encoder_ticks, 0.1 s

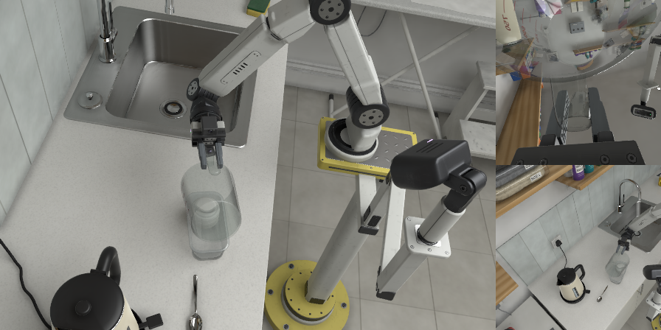R joints -10 27 118 83 90 -145, 443 247 1154, -26 96 -6, -96 -26 0, 22. Camera 404 868 1941, -3 -62 -78, -99 -11 13
1939,2351,3394,2997,3077,398,22

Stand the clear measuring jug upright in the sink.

2015,2284,3373,2850,3026,476,0
